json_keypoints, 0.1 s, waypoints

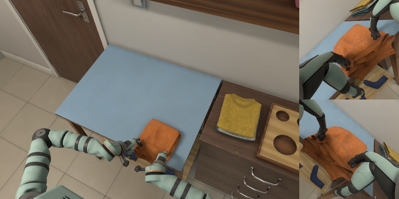R 508 -31 20, -1 16 -99, 100 1 0, 66, tips 13 0 104, 18 79 105, 4 78 105. L 510 97 18, -2 -16 -99, -100 10 0, 66, tips 13 0 105, 17 -78 105, 3 -79 105. Base. Camera 206 -257 1125, 45 32 -83, 46 -89 -10
{"right": {"points": [508.6, -50.5, 138.2, 465.1, -31.9, 19.9, 550.6, -30.8, 19.5], "thumb": [12.9, 0.2, 104.1], "index": [17.7, 78.6, 105.1], "middle": [3.7, 78.1, 105.3]}, "left": {"points": [512.0, 115.8, 136.9, 467.0, 101.2, 18.5, 552.7, 92.9, 18.3], "thumb": [12.6, 0.3, 104.5], "index": [17.5, -78.2, 104.8], "middle": [3.2, -78.6, 104.9]}, "base": [0.0, 0.0, 0.000]}

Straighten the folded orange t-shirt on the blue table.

{"right": {"points": [508.2, -50.8, 132.3, 462.8, -32.1, 15.0, 546.9, -31.1, 12.8], "thumb": [13.0, 0.2, 104.1], "index": [17.7, 78.7, 105.1], "middle": [3.4, 73.4, 107.0]}, "left": {"points": [511.9, 115.8, 132.9, 465.6, 101.1, 15.4, 549.5, 93.0, 13.6], "thumb": [12.3, 0.1, 105.1], "index": [18.5, -78.2, 105.9], "middle": [2.8, -75.5, 105.7]}, "base": [0.4, 0.0, 0.000]}
